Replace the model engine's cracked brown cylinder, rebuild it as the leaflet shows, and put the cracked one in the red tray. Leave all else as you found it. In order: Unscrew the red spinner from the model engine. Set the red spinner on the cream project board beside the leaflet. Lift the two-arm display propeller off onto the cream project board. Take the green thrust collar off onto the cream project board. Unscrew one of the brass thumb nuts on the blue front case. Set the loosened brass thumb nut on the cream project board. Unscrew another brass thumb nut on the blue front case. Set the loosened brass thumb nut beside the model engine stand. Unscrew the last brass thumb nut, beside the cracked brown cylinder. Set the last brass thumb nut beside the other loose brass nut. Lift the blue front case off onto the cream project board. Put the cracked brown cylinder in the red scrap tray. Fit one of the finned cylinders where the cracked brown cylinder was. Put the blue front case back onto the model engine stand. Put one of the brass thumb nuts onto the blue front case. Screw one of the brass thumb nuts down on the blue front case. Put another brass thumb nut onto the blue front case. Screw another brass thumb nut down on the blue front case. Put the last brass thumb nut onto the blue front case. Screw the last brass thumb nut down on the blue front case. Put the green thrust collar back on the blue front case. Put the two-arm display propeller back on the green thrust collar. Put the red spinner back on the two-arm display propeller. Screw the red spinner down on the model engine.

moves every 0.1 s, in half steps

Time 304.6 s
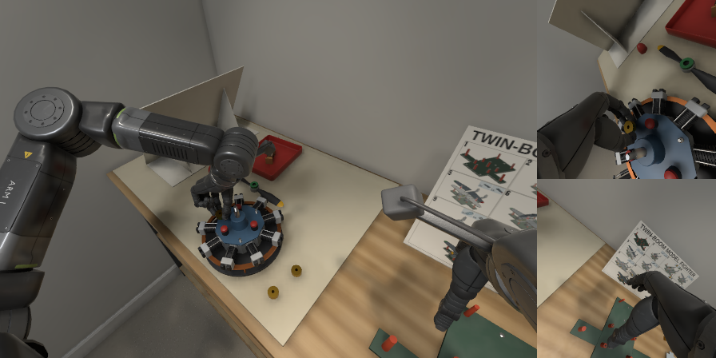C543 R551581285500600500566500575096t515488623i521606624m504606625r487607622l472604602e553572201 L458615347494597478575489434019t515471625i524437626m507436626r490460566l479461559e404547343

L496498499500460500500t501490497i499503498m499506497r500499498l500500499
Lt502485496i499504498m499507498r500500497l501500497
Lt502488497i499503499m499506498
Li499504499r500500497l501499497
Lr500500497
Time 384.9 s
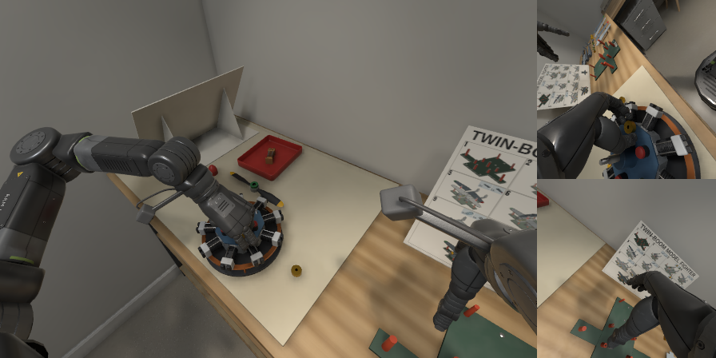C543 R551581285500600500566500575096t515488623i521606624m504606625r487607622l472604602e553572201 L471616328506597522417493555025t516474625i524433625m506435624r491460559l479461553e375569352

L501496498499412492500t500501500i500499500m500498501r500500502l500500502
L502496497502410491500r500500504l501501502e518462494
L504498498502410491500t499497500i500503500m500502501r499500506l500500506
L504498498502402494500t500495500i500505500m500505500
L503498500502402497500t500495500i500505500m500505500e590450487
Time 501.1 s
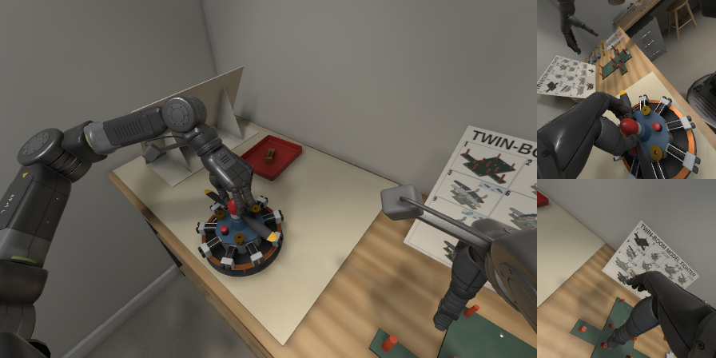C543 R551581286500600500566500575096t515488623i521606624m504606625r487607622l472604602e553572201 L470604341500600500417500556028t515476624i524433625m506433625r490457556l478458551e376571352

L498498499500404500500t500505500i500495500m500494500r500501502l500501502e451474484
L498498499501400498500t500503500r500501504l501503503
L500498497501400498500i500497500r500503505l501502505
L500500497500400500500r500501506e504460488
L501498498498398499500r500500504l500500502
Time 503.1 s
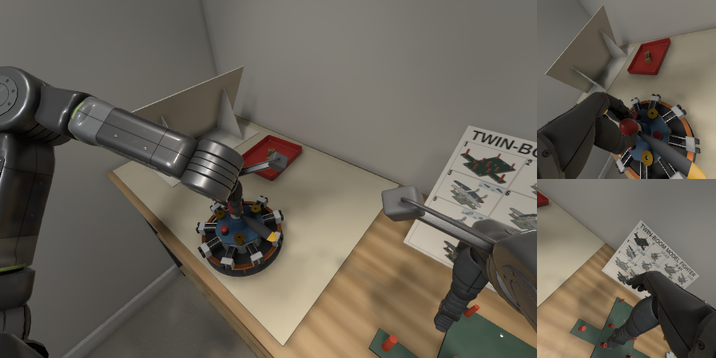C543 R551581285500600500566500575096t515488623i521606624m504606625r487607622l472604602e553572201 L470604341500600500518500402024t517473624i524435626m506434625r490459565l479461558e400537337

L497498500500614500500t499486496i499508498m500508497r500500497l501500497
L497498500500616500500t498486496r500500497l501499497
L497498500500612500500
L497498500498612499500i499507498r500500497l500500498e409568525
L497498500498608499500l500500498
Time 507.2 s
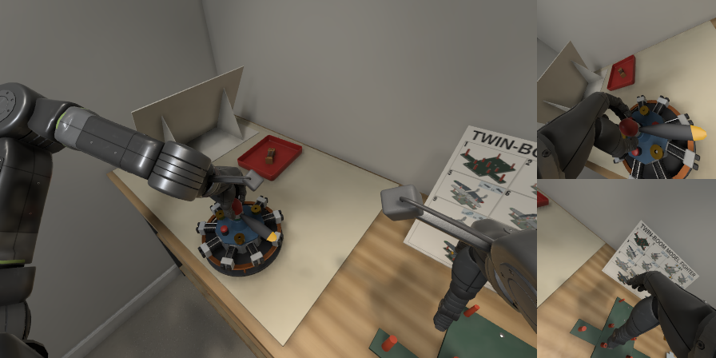C543 R551581286500600500566500575096t515488623i521606624m504606625r487607622l472604602e553572201 L470604341501600500492500400038t515480624i523427625m507427625r490460566l478461560e390544343

L497498498499386502500t500495500i500505500m500505500e603470467
L498500496499392502500i500505500m500505500e593466456
L500498497499412502500t500496500i500505500m500506500
L498496499500440500500t500496500i500505500m500503500e546474465
L496500499500490500500t500496500i500501500m500501499e511476476
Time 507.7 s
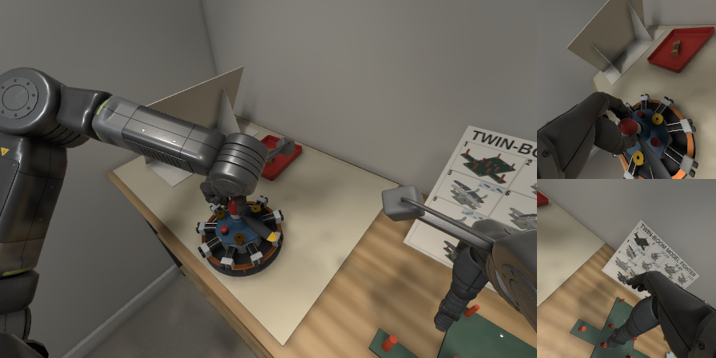C543 R552582285500600500566500575096t515488623i521606624m504606625r487607622l472604602e553572201 L470604341500600500560500420027t515474624i524433626m507432626r490460566l478461560e410537334

L497498498500536500500t500497499i500502499m500503498e478482493
L497498498500578500500t501492498i499504499m499506498r500500498l501500498
L497498500500602500500t501488497i499508498m499509498r500500497
L497498500500610500500t501488497i499509498l501500497
L498498499500612500500t500487497r500500497
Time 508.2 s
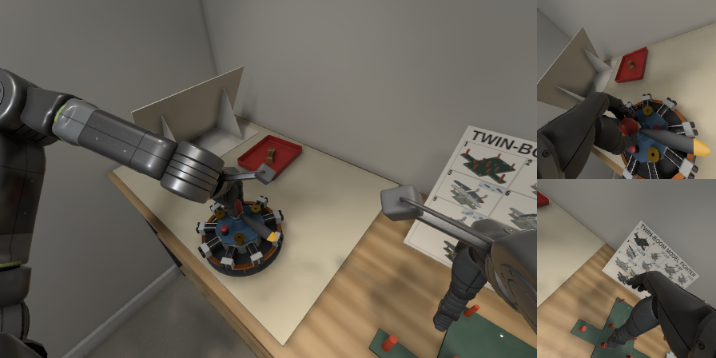C543 R551581285500600500566500575096t515488623i521606624m504606625r487607622l472604602e553572201 L470604341500600500490500400024t516473624i524434625m506435626r490460563l479461557e396537338

L498498499498612499500r500500497l501500497
L498498499498612499500t500486496r500500497e398562532
L498498499500612500500r500500497l500500498
L500498497501606498500r500500497l500500498
L500498497501600498500
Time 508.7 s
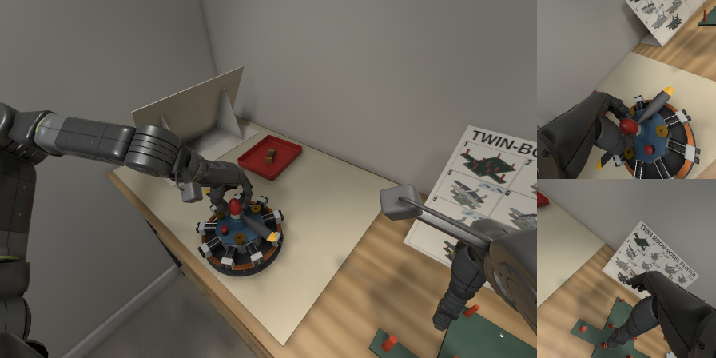C543 R551581286500600500566500575096t515488623i521606624m504606625r487607622l472604602e553572201 L470604341500600500413500450024t515473624i524434625m506435626r491460559l479461553e372553345

L498498499500598500500
L500498497500598500500r499499498l500499499
L500498497500600500500
L498498499501604498500e531556525
L498498499500606500500t501489497i499506498m500505498r500499499l500499499
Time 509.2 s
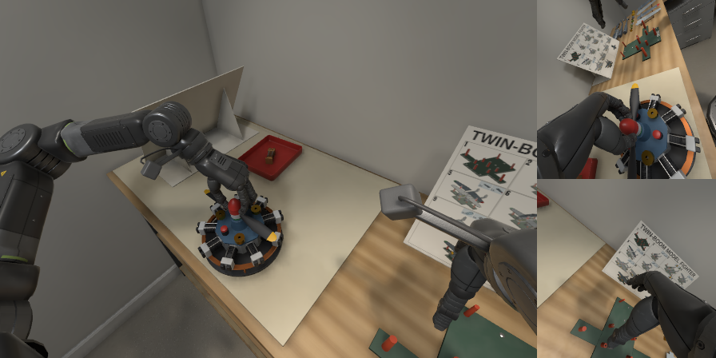C543 R551581286500600500566500575096t515488623i521606624m504606625r487607622l472604602e553572201 L470604341500600500406500535024t515473624i524434625m506435626r490459557l479460552e370566350

L500498497500594500500t500496499i500502499m500502499r500499500l501500500
L500498497501568498500t500501500i500499500m500499500r500500501l500501500
L500498497501522498500t499501500l500501501e516500502
L498498499500474500500t499501500i500498500m500497500r500501500
L497498498502432501500t499502500i500497500m500497500
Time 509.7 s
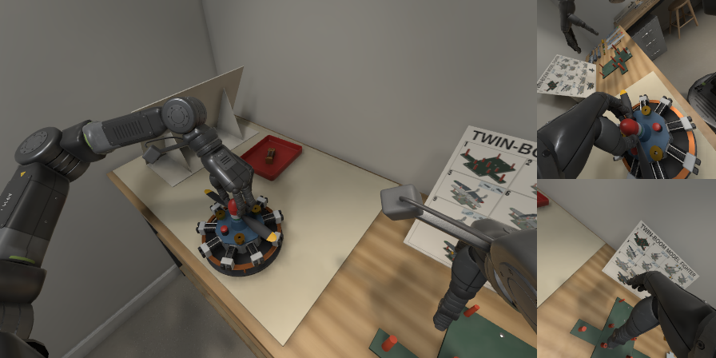C543 R551581286500600500566500575096t515488623i521606624m504606625r487607622l472604602e553572201 L470604341500600500417500556029t515476624i524433625m506433625r490459558l478461552e377570352

L497498498500408500500t500504500i500494500m500494500r500500501e447474483
L498498499500398500500t500504500m500495500r500500503l501501502
L498496499501400498500t500502500l501500505
L500498497501404498500
L500498497498404499500r500499504l500500503e514452486
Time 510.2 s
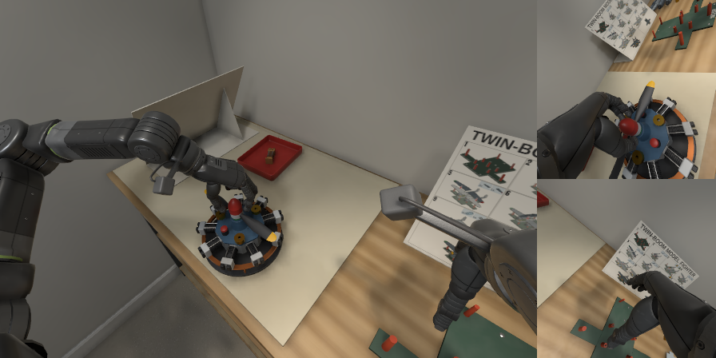C543 R551581286500600500566500575096t515488623i521606624m504606625r487607622l472604602e553572201 L469604341500600500403500474038t515480624i524427625m506427626r490460561l479461557e368562348

L501498498498398499500m501500500r500500504l500500502
L501496498500394500500t500497500i500502500m501503500r500500505l500500503
L501496498500392500500t500495500i500505500m500505500
L500498497500392500500t500495500m500505500e592440481
L498498499500408500500t500496500i500505500m500506500
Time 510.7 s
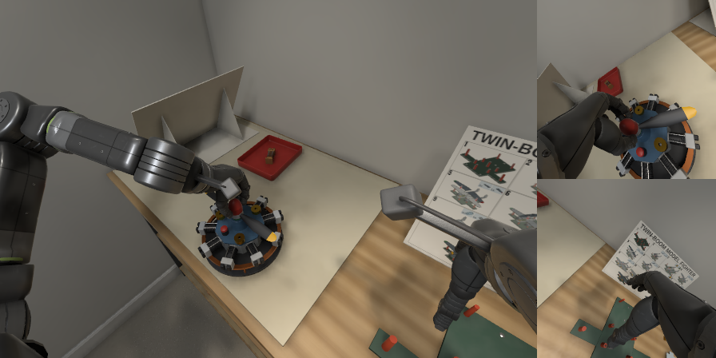C543 R551581286500600500566500575096t515488623i521606624m504606625r487607622l472604602e553572201 L470604341500600500461500408029t515476624i524432625m506432626r490459566l479461560e383548345

L498498499502434501500t500501500i500505500m500506500
L498498499502478501500i500505500m500501500
L497498498500522500500i500505500m500500499
L497498498497562500500t501495499i500501499m500504498r500500499l500500499e443526514
L497498498497586500500t501489498i499503499m500507498r500500497l500500497
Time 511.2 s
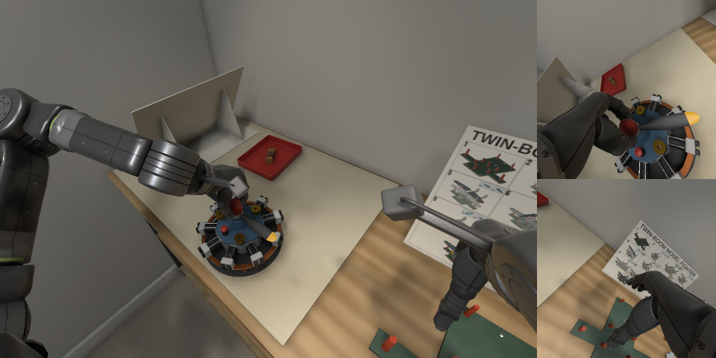C543 R551581286500600500566500575096t515488623i521606624m504606625r487607622l472604602e553572200 L470604341500600500454500411026t515475624i524435625m506434625r490459566l478461559e385547344

L497498498500596500500t502484496i499506497m499509497l501500497
L497498498501598498500t500486497i499507498r500500497e428556514
L498498499501596498500m500509497r500500497l501499497
L498498499498592499500r500500497
L498498499498574499500i499507498r500500497l500500498
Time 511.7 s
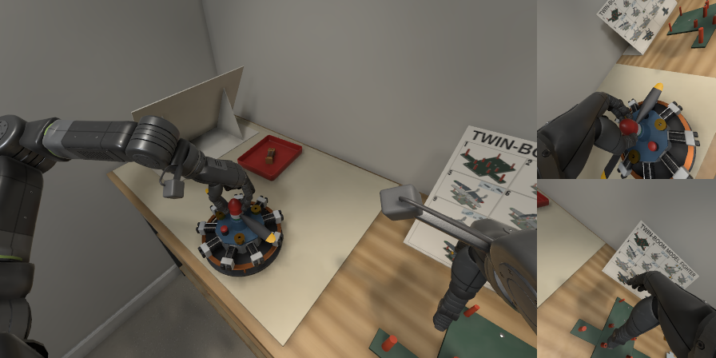C543 R551581286500600500566500575096t515488623i521606624m504606625r487607622l472604602e553572201 L470604341500600500404500473024t517474624i524435625m506435625r490459561l479460555e369560348

L498498499501554498500t497491498i499505499m500506498r500500497l500500498
L498498499501530498500t496489498l500500498
Lt496488497i499506499m500507498r500499497l500499498
L498498499500502500500t496486496i499507498m500507497l500499498
hold
Lm500508497r499499499l500499499
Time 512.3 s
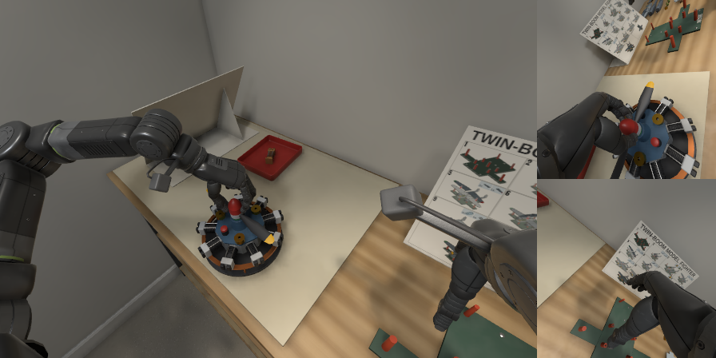C543 R551581285500600500566500575096t515488623i521606624m504606625r487607622l472604602e553572201 L470604341500600500400500491024t517474624i524435625m506435626r490459557l478459552e368564349

L498498499500512500500e503498500
L498498499500534500500
L497498500500552500500
L497498500500560500500
L500498500500554500500t496487496r500499499
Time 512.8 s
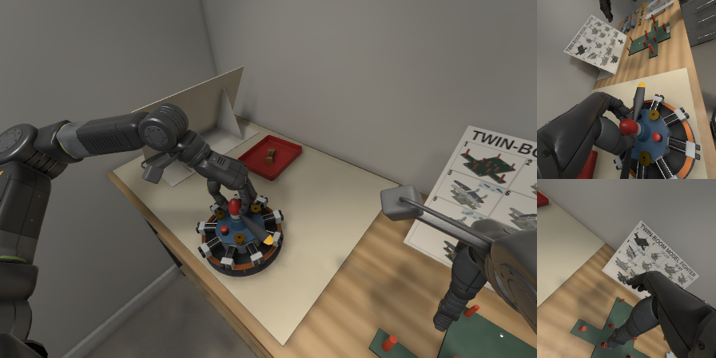C543 R551581285500600500566500575096t515488623i521606624m504606625r487607622l472604602e553572201 L470604341500600500401500516024t516474624i524435625m506435626r490458556l478458551e370567350

hold
L498498499500510500500
hold
hold
L497496500500526500500
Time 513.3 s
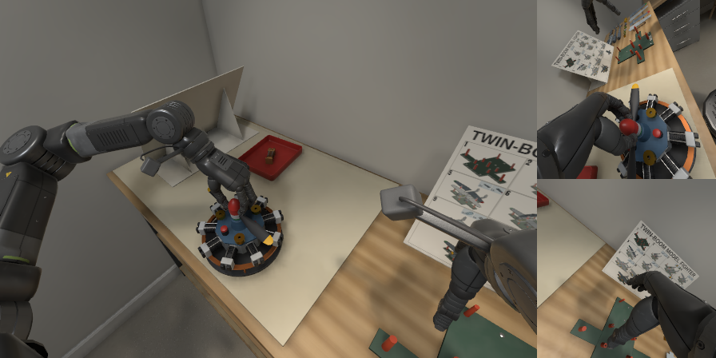C543 R551581286500600500566500575096t515488623i521606624m504606625r487607622l472604602e553572201 L470604341500600500406500533024t516474624i524436625m506436625r490457556l478458551e371568351

L498496499500550500500t495486496i500506498m500507497e531508509
L500498500500562500500
L498496499500558500500
L497496498500540500500
hold
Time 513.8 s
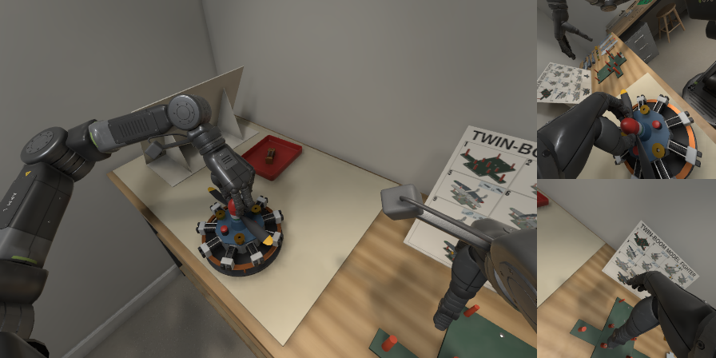C543 R552582286500600500566500575096t515488623i521606624m504606625r487607622l472604602e553572201 L470604342500600500428500569023t513473624i524434625m506437625r490457556l478458551e380570353

L497496495
hold
hold
Lt499494499i499504499m500503499
Lt500501500i500500501m500500501
Li500499500m500499500
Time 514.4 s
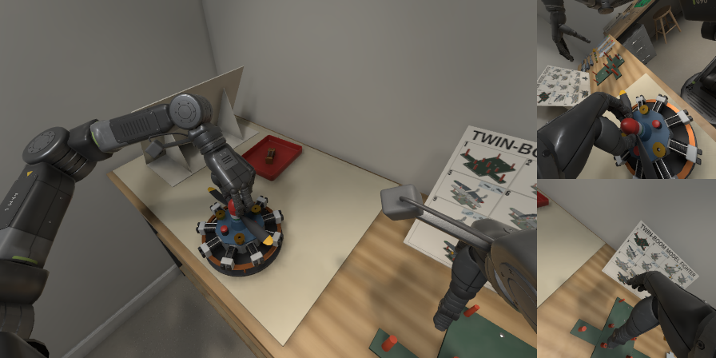C543 R551581286500600500566500575096t515488623i521606624m504606625r487607622l472604602e553572200 L470604342500600500429500570025t514475624i524433626m506436626r490457556l478458551e380570353

Lt500501500i500498500m500498500
Lt500501500i500498499m500498499
Lt500502500i500497500m500497500
Lt501507500i500493500m500490500r500500503l501502502
Lm500489499r500501504l501503503
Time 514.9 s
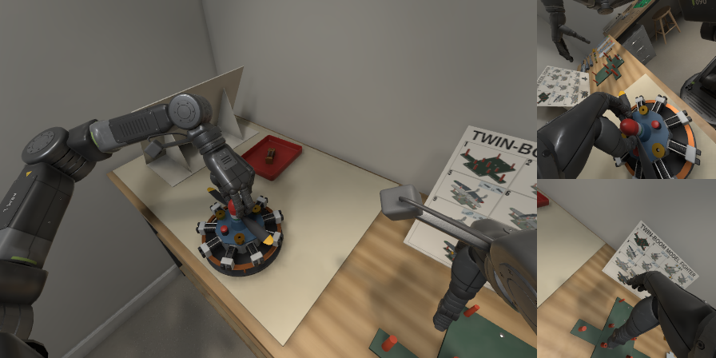C543 R551581286500600500566500575096t515488623i521606624m504606625r487607622l472604602e553572201 L470604341500600500429500571037t514479624i524427625m506428625r490458557l479460552e380570353

Lt501504501m500493500r500502507l500501504
Lm500499500l500501503
L498492499r500500504
L498482499r500500502l500500502
L498464499r500500502l501500502e505480497
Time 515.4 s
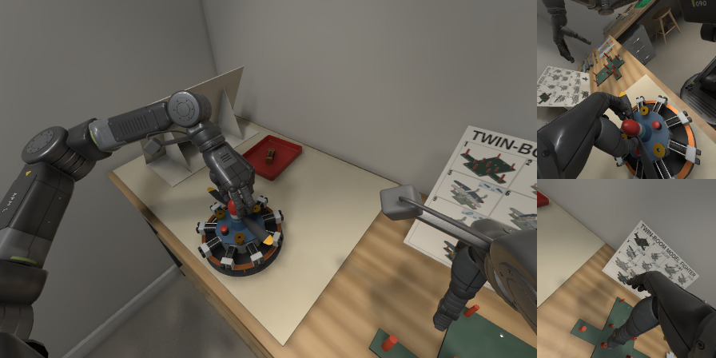C543 R551581286500600500566500575096t515488623i521606624m504606625r487607622l472604602e553572201 L470602341500600500429500570042t514482625i524425625m506425625r490459564l478461557e380570353

L498446499e506472492
L499434494500498500500t501505500i499495500m500495500r500500502l501500502
L502436484500494500500t501510500i499489500m500490500
L512438469500484500500t500513500i500487500m500487500l500500502
L517434450500474500500i500491500
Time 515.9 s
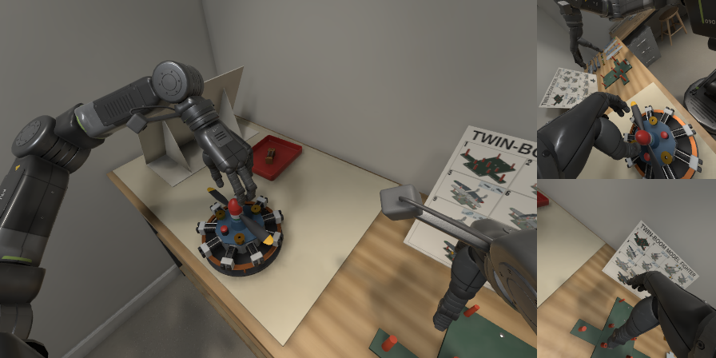C543 R551581286500600500566500575096t515488623i521606624m504606625r487607622l472604602e553572201 L471587337500600500424500565064t515493625i524413626m506413625r490459566l479461559e382563351

L523432432500466500500r500501500e509448482
L528432423501462498500e509440476
L530436417501458498500e511438473
L530442417500458500500e518434468
L528450423500460500500
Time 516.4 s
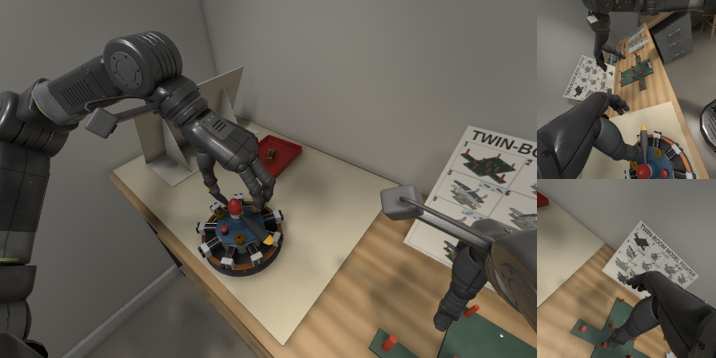C543 R551581285500600500566500575096t515488623i521606624m504606625r487607622l472604602e553572201 L479571318500600501406499535070t515496625i524411626m506411625r490460566l479461560e385548345

L525462430498464499500
L518476445498472499500
L510490465498480499500
L504498482500490500500
L501500493500496500500
